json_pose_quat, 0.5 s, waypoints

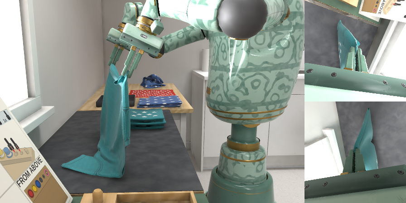R 518 -33 1112, 42 11 -90, -88 -16 -44, 3. L 447 282 1106, 42 10 -90, 90 3 43, 4. Base. Camera 415 1065 1180, -5 -98 -20, -100 5 -1
{"right": {"position": [0.518, -0.033, 1.112], "rotation": [0.181, -0.750, 0.622, -0.133], "gripper": 0.003}, "left": {"position": [0.447, 0.282, 1.106], "rotation": [0.121, 0.669, 0.708, 0.188], "gripper": 0.004}, "base": [0.000, 0.000, 0.000]}

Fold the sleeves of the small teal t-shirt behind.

{"right": {"position": [0.474, -0.045, 1.070], "rotation": [0.147, -0.754, 0.632, -0.104], "gripper": 0.000}, "left": {"position": [0.404, 0.270, 1.064], "rotation": [0.092, 0.683, 0.707, 0.154], "gripper": 0.001}}
